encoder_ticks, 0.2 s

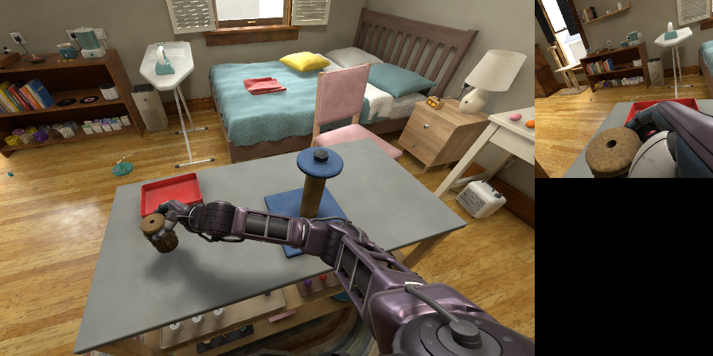R joints 44 21 -63 106 -156 47 -83, 480 139 938, 0 83 -56, 100 0 0, 48, tips 13 9 104, 18 70 106, 3 69 105, -10 67 102, -23 67 91. Torso joints 667. Base. Camera 109 -23 1394, 68 -23 -70, -33 -95 0
2544,2286,1328,3255,270,2583,1099,48,13,9,104,18,70,106,3,69,105,-10,67,102,-23,67,91,667,0,0,2048

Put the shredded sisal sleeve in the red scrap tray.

2543,2288,1329,3260,269,2583,1100,34,13,18,104,18,66,106,3,66,105,-10,65,101,-23,67,92,667,7,15,2040
